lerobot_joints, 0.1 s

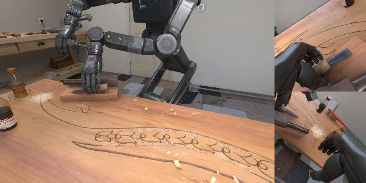R joints 84 65 -95 116 -128 45 -140, 485 -232 180, 0 0 -100, 90 43 0, 56, tips 15 11 124, 21 82 125, 4 83 126, -12 83 122, -27 85 110. L joints 43 -1 -48 77 -13 -96 81, 549 36 75, 1 -1 -100, -78 -63 0, 44, tips 15 -17 124, 21 -76 125, 4 -75 126, -12 -76 121, -28 -77 109. Torso joints 190. Camera 846 568 339, -67 -60 -44, -66 75 0
{"right_j1.pos": 83.6, "right_j2.pos": 65.0, "right_j3.pos": -94.6, "right_j4.pos": 116.3, "right_j5.pos": -127.8, "right_j6.pos": 45.2, "right_j7.pos": -140.3, "right_grip.pos": 59, "right_thumb_x.pos": 15.1, "right_thumb_y.pos": 11.1, "right_thumb_z.pos": 124.4, "right_index_x.pos": 21.2, "right_index_y.pos": 82.2, "right_index_z.pos": 125.4, "right_middle_x.pos": 4.0, "right_middle_y.pos": 82.8, "right_middle_z.pos": 125.8, "right_ring_x.pos": -12.3, "right_ring_y.pos": 83.1, "right_ring_z.pos": 121.9, "right_little_x.pos": -27.3, "right_little_y.pos": 84.7, "right_little_z.pos": 109.6, "left_j1.pos": 42.7, "left_j2.pos": -0.9, "left_j3.pos": -47.9, "left_j4.pos": 77.4, "left_j5.pos": -12.8, "left_j6.pos": -96.2, "left_j7.pos": 81.2, "left_grip.pos": 46, "left_thumb_x.pos": 15.3, "left_thumb_y.pos": -16.6, "left_thumb_z.pos": 124.4, "left_index_x.pos": 21.5, "left_index_y.pos": -76.2, "left_index_z.pos": 125.2, "left_middle_x.pos": 3.8, "left_middle_y.pos": -75.4, "left_middle_z.pos": 125.8, "left_ring_x.pos": -12.3, "left_ring_y.pos": -75.5, "left_ring_z.pos": 121.4, "left_little_x.pos": -28.0, "left_little_y.pos": -77.0, "left_little_z.pos": 109.3, "t1.pos": 189.7}

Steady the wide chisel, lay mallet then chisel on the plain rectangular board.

{"right_j1.pos": 83.6, "right_j2.pos": 65.0, "right_j3.pos": -94.6, "right_j4.pos": 116.3, "right_j5.pos": -127.8, "right_j6.pos": 45.2, "right_j7.pos": -140.3, "right_grip.pos": 58, "right_thumb_x.pos": 15.2, "right_thumb_y.pos": 11.4, "right_thumb_z.pos": 124.4, "right_index_x.pos": 21.2, "right_index_y.pos": 82.8, "right_index_z.pos": 125.8, "right_middle_x.pos": 4.0, "right_middle_y.pos": 82.7, "right_middle_z.pos": 125.8, "right_ring_x.pos": -12.3, "right_ring_y.pos": 83.3, "right_ring_z.pos": 121.9, "right_little_x.pos": -27.3, "right_little_y.pos": 84.7, "right_little_z.pos": 109.6, "left_j1.pos": 42.7, "left_j2.pos": -0.9, "left_j3.pos": -47.9, "left_j4.pos": 77.4, "left_j5.pos": -12.8, "left_j6.pos": -96.2, "left_j7.pos": 81.2, "left_grip.pos": 47, "left_thumb_x.pos": 15.3, "left_thumb_y.pos": -16.7, "left_thumb_z.pos": 124.5, "left_index_x.pos": 21.4, "left_index_y.pos": -77.1, "left_index_z.pos": 125.2, "left_middle_x.pos": 3.8, "left_middle_y.pos": -76.4, "left_middle_z.pos": 125.8, "left_ring_x.pos": -12.3, "left_ring_y.pos": -76.7, "left_ring_z.pos": 121.4, "left_little_x.pos": -27.9, "left_little_y.pos": -79.4, "left_little_z.pos": 109.1, "t1.pos": 189.7}
